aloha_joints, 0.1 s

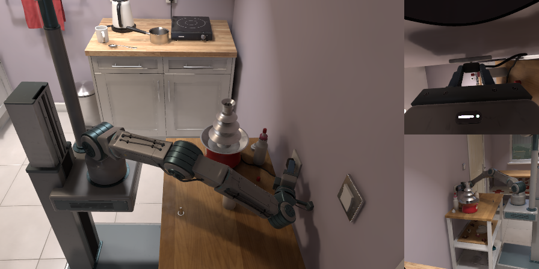R joints 36 69 25 59 67 82 -31, 746 -72 170, 35 94 -1, -2 0 -100, 39. Torso joints 492. Base. Camera 384 -883 975, 3 78 -63, 100 -1 4
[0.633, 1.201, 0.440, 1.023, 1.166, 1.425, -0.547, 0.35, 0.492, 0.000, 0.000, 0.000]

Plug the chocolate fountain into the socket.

[0.625, 1.205, 0.447, 1.023, 1.197, 1.375, -0.555, 0.26, 0.493, 0.000, 0.000, 0.000]
